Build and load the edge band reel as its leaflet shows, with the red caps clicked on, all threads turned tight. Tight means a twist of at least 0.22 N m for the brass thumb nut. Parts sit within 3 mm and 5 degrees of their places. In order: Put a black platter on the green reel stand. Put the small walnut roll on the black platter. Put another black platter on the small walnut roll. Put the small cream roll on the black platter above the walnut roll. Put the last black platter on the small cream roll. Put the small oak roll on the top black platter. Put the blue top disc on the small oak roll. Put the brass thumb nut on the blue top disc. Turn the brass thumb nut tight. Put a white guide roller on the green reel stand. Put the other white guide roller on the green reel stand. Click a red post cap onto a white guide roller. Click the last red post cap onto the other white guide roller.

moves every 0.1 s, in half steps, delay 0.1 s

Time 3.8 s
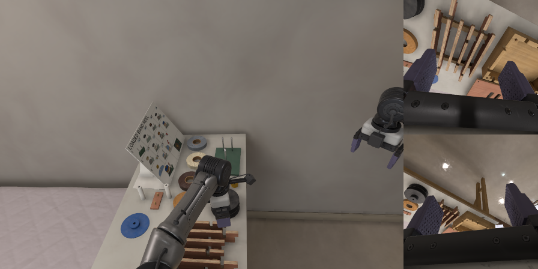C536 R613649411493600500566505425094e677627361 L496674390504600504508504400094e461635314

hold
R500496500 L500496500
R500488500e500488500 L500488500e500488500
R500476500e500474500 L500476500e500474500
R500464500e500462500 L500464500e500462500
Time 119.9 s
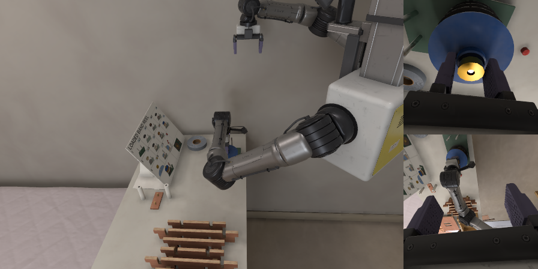C536 R537605542495600496599505490094e617584549 L504717517500600500507500400043e498678435

L500500500500456500500
L502500499500488500500
L500500500
hold
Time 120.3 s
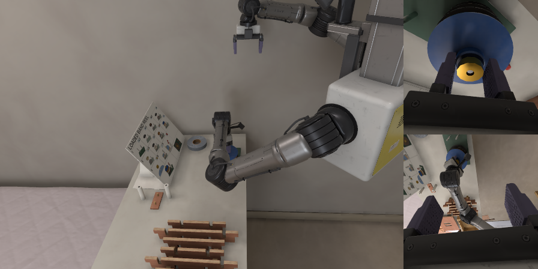C536 R537605542495600496599505490094e617584549 L504717517500600500527500404043e499679435

L500500500500500500477
hold
hold
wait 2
L500500500
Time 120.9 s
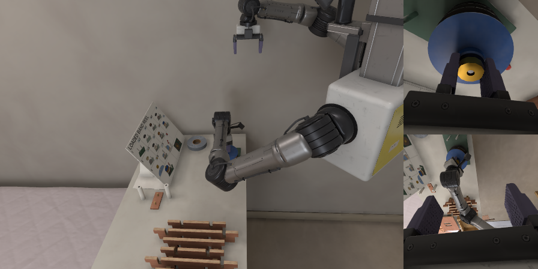C536 R537605542495600496599505490094e617584549 L504717517500600500527500404033e499679435

L500500500500526500500
L500500500498570501500
L500500500498600501500
L500500500500610500500
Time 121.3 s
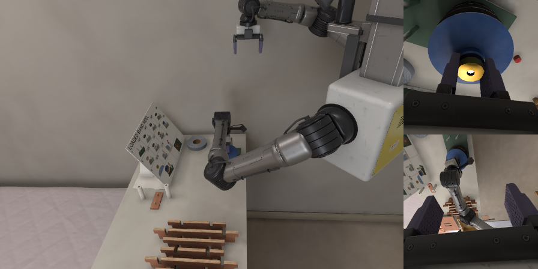C536 R537605542495600496599505490094e617584549 L504717517500600500495500400033e498678435

L500500500500612500500e478468501
L500500500500614500500
L500500500500614500500
L500500500500612500500
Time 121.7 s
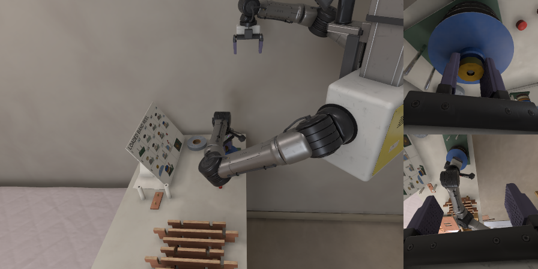C536 R537605542495600496599505490094e617584549 L504717517500600500417500445033e493670436

L500500500500612500500
L501500502500612500500
L501500502500612500500
L501500502500612500500e488474502
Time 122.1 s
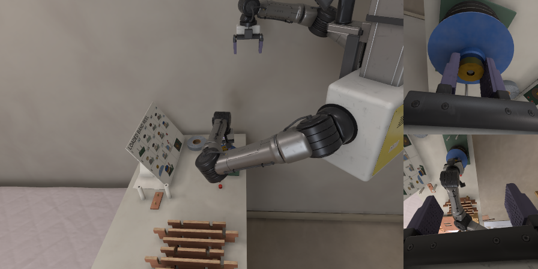C536 R537605542495600496599505490094e617584549 L504717517500600500403500523033e490666436

L501500502500614500500
L501500502500612500500
L501500502500612500500
L501500502500612500500
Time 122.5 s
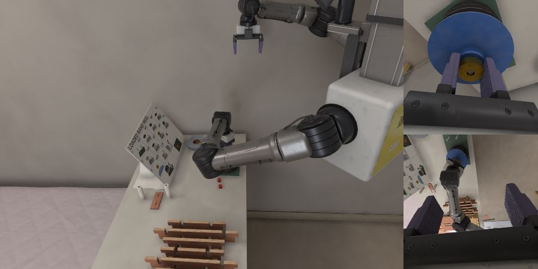C536 R537605542495600496599505490094e617584549 L504717517500600500452500587033e488661437

L501500502500612500500
L501500502500612500500
L501500502500612500500e492476507
L500500500500614500500
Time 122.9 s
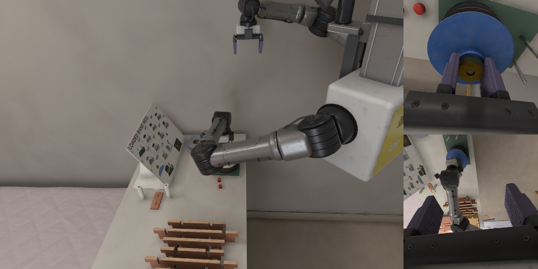C536 R537605542495600496599505490094e617584549 L504718517500600500531500595033e487657438

L500500500500588500500
L500500500500544500500
L500500500500514500500
hold
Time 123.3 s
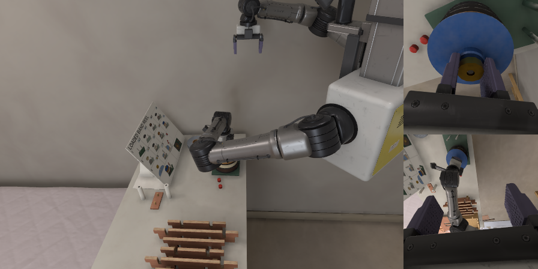C536 R537605542495600496599505490094e617584549 L504718517500600500565500576033e486655438

hold
L502500499500504500513
hold
hold
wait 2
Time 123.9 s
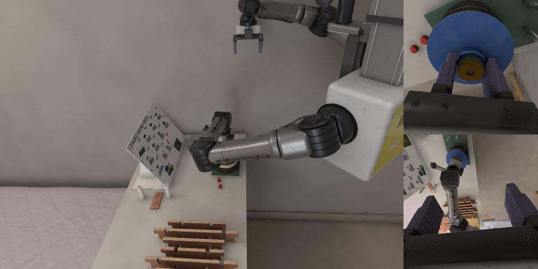C536 R537605542495600496599505490094e617584549 L504718517500600500566500575046e486655438

L498498501
L498494501
L500484500
L494474497501500502500
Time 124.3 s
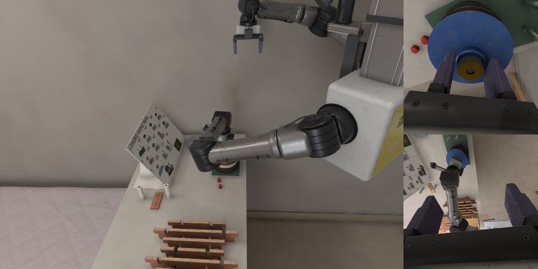C536 R537605542495600496599505490094e617584549 L504716517500600500566500575046e486655438

L483466491502498503500
L465470478504496507500
L443482463506494510500
L424498451508492514500
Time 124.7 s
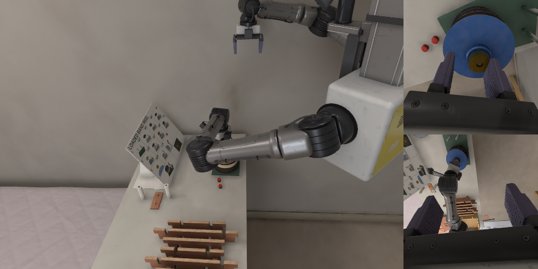C536 R537605542495600496599505490094e617584549 L499710514496600502565501576046e484652435

L414506445510492517500
L410510443510492517500
L409510441510492517500
L409510441510492517500
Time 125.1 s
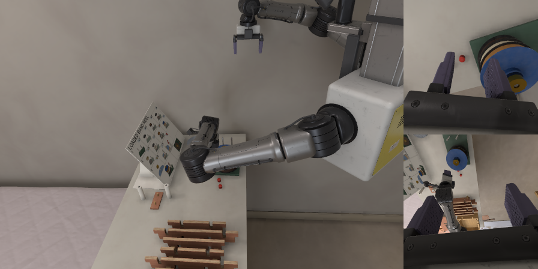C536 R537605542495600496599505490094e617584549 L480712502484598509560503580046e480650420

L409510441513492518500e493484435
L408510442513492518500
L408510442513490518500
L410510443512490516500
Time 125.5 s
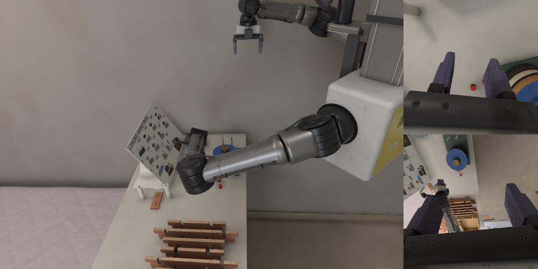C536 R537605542495600496599505490094e617584549 L458714488469594516553503585046e478646403

L411508444513492515500
L411508444513494515500
L417508446512494516500
L433506455510494513500
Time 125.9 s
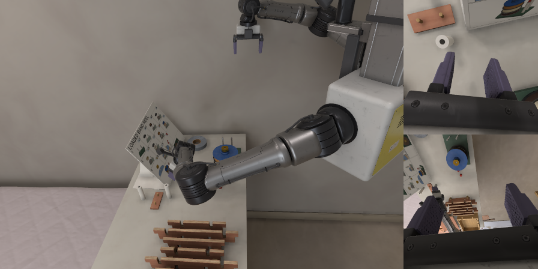C536 R537605542495600496599505490094e617584549 L439716476458588523549501587046e479645393

L452504467508494509500
L472502483504496507500
L489502492
hold
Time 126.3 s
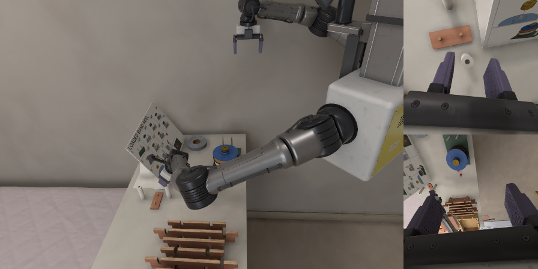C536 R537605542495600496599505490094e617584549 L433717472453585524546500589046e480645390

L500500500
hold
L497506502
L492518502
L489534504
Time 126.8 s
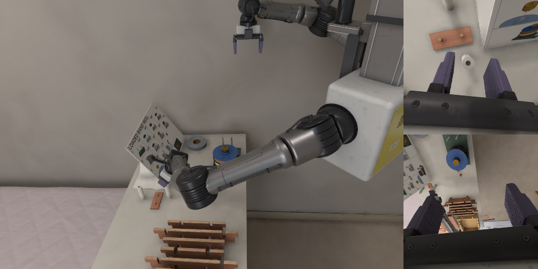C536 R537605542495600496599505490094e617584549 L432718472453585524546500589046e480645391

L485546506
L485546506
L493536504
L497526502
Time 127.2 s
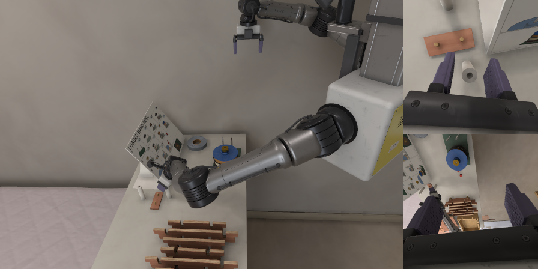C536 R537605542495600496599505490094e617584549 L429727473453585524546500589046e480650396

L500518500
L500510500
hold
hold
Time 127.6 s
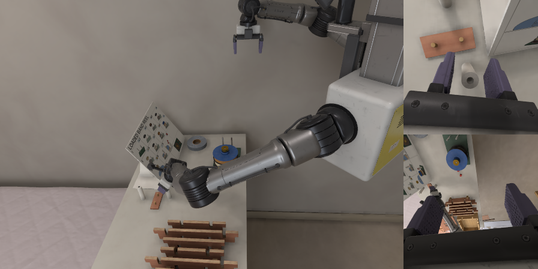C536 R537605542495600496599505490094e617584549 L429730473453585524546500589046e481651397

hold
L500500500500500500462
hold
hold
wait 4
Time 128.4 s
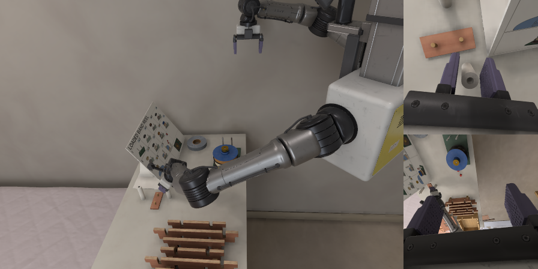C536 R537605542495600496599505490094e617584549 L429730473453585524546500589024e481651397

hold
hold
hold
L500496500
L503488501
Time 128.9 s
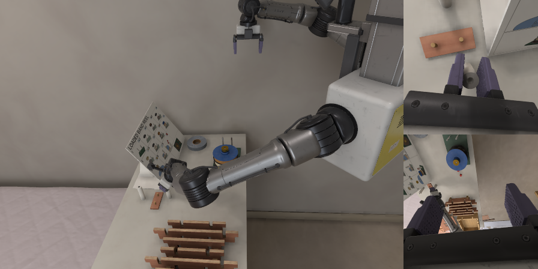C536 R537605542495600496599505490094e617584549 L429730473453585524546500589021e481651397

L511478512500504500500
L525466527499510498500
L543460547499516498500e493480508
L560456565499522498500
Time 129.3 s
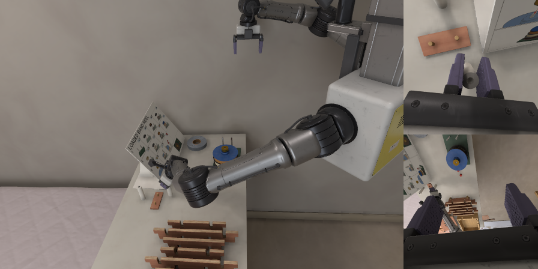C536 R537605542495600496599505490094e617584549 L432725476454585525549500587021e480650396

L570456575498524497500
L575456580498526497500
L574458578499528498500
L575458580499528498500
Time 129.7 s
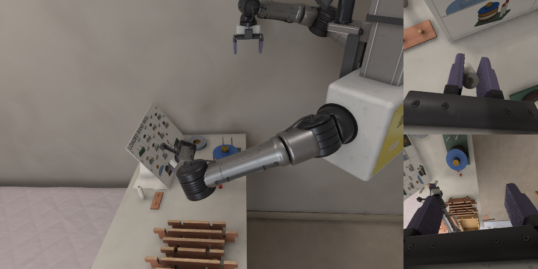C536 R537605542495600496599505490094e617584549 L448715493461586533565500576021e479647403

L576456579498526497500
L576456579498526497500
L575460580499528498500
L575466580500528500500
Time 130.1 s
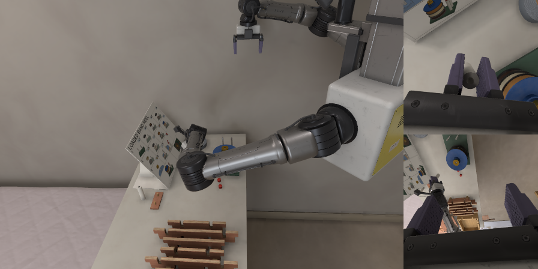C536 R537605542495600496599505490094e617584549 L464706509470587539579500562021e478646413

L578472582503526501500
L578484582503526501500e509500569
L579492584503528501500
L580496586503528501500
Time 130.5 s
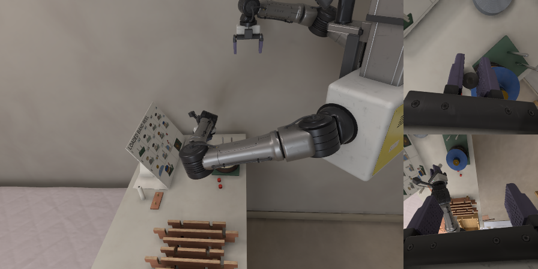C536 R537605542495600496599505490094e617584549 L480701527478586545590500544021e480647428

L578498582503526501500
L576500577503524501500
L563500563503520501500
L543500544503514501500
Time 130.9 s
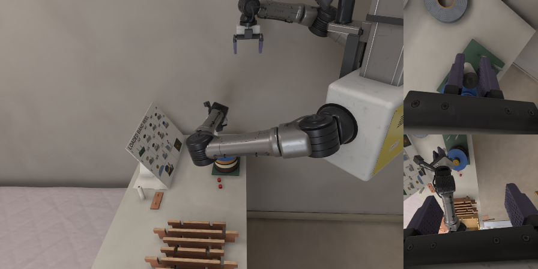C536 R537605542495600496599505490094e617584549 L497701544486585550596500527021e486649443

L525500525503508501500
L509500508
hold
hold
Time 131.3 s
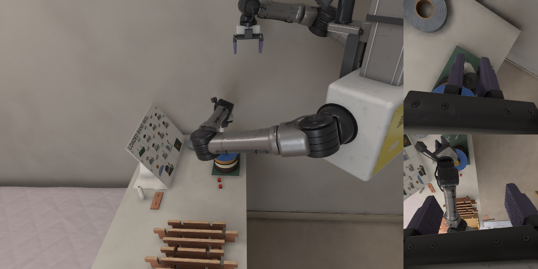C536 R537605542495600496599505490094e617584549 L502701548488585552598500522021e487649446

hold
L498504501
L498510501
L500512500
L500510500
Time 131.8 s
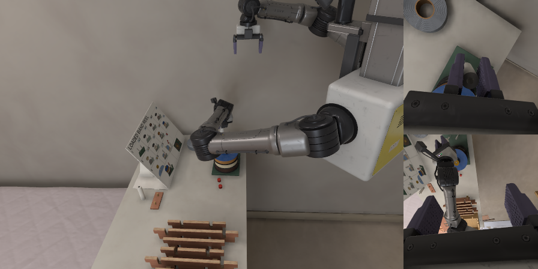C536 R537605542495600496599505490094e617584549 L501702548488585552598500522021e487650446

L500508500
L498506501
hold
L500502500
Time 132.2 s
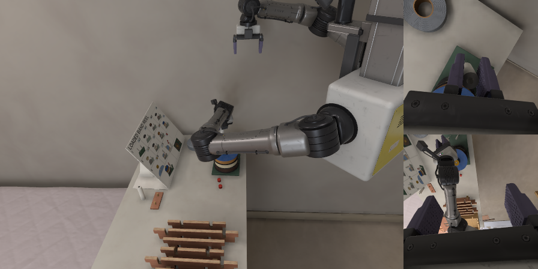C536 R537605542495600496599505490094e617584549 L501704548488585552598500522021e487651446

hold
hold
L500512500
L500528500
L502546499
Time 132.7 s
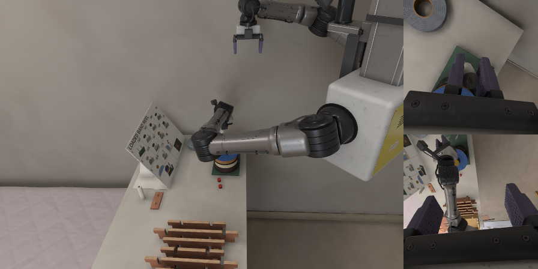C536 R537605542495600496599505490094e617584549 L501705548488585552598500522021e488652446

L502558499
L500564500
L500562500
L500554500
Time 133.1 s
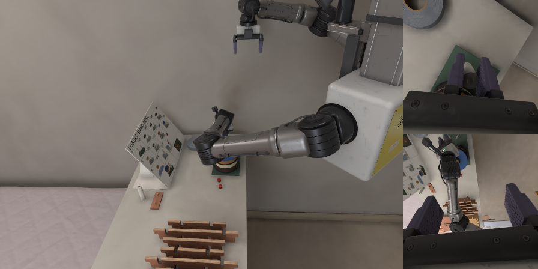C536 R537605542495600496599505490094e617584549 L501716548488585552598500522021e490657447

L500544500
L500528500
L499516498
hold
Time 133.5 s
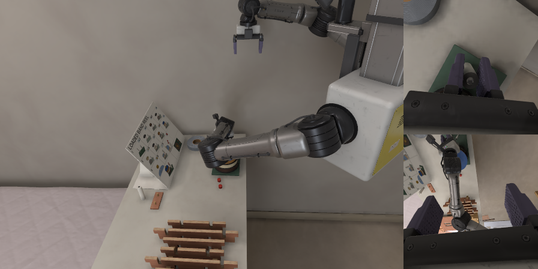C536 R537605542495600496599505490094e617584549 L501726548488585552598500522021e493661448

hold
L500500500500500500523
hold
hold
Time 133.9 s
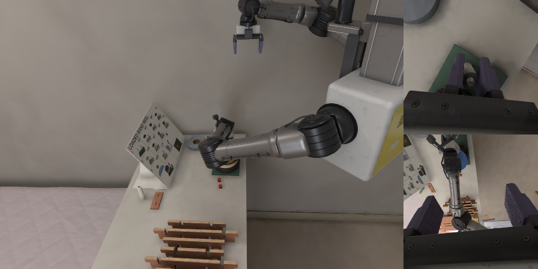C536 R537605542495600496599505490094e617584549 L501726548488585552598500522026e493662448

hold
hold
hold
L500498500
L502490499
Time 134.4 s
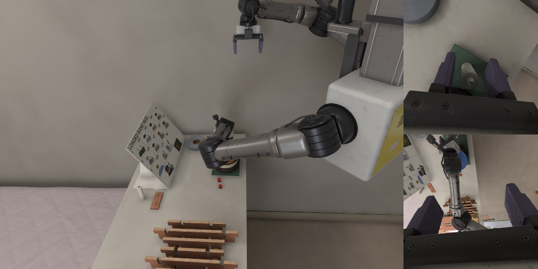C536 R537605542495600496599505490094e617584549 L501726548488585552598500522044e493661448

L502476495
L499458489
L494446481500498500500
L480444468499494498500
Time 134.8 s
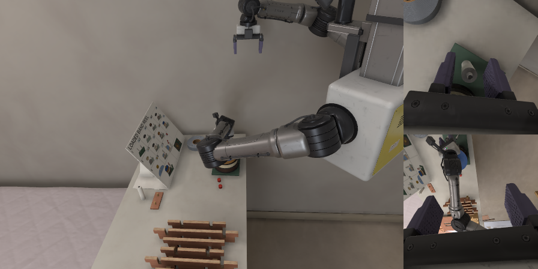C536 R537605542495600496599505490094e617584549 L501720547488585552598500522044e490658445

L462450453497490499500
L441460439497484499500
L426470429497480499500
L418480424497478499500
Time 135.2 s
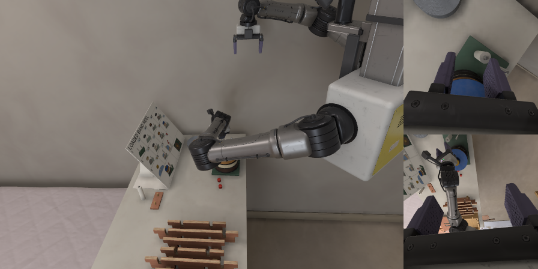C536 R537605542495600496599505490094e617584549 L492710536484585550595500531044e483652433

L417486423497478499500
L416492424499478498500
L414496425500480500500
L413500423498480501500
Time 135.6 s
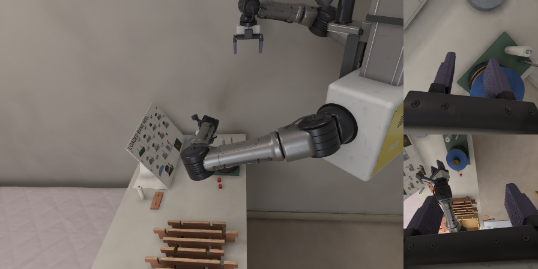C536 R537605542495600496599505490094e617584549 L474707520477586545589500546044e479648417

L413500423498478501500
L411500424500478500500
L411500424500478500500
L413500423501478502500
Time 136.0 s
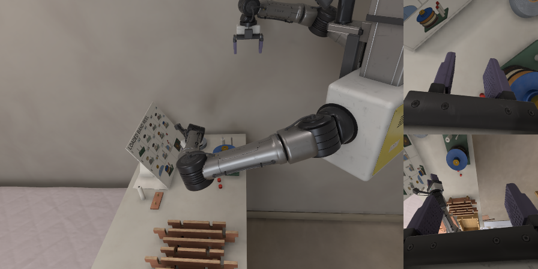C536 R537605542495600496599505490094e617584549 L455707503470586541580500559044e478645405

L414500425501478502500e499482454
L414500425501478502500e499480462
L411500424501478502500
L414500425502478503500
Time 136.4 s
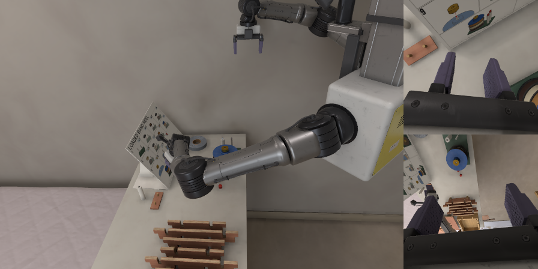C536 R537605542495600496599505490094e617584549 L436707487463585536570500572044e478642396

L415504426501478502500
L411510440501478502500
L409520457502478503500
L413534480502480503500
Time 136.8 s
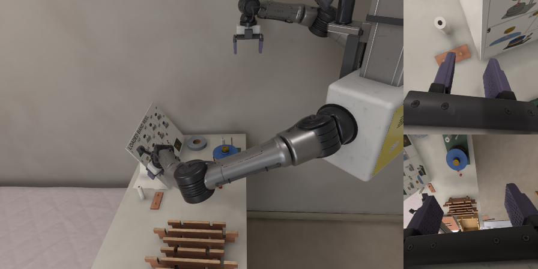C536 R537605542495600496599505490094e617584549 L417709473456585530557500582044e479642395

L419542495502482503500
L438536505502486503500
L459524505502490503500
L481512504
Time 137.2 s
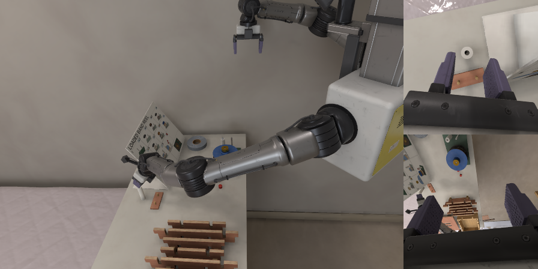C536 R537605542495600496599505490094e617584549 L402716472451583526547500588044e479648407

L495504503
hold
hold
L495512503
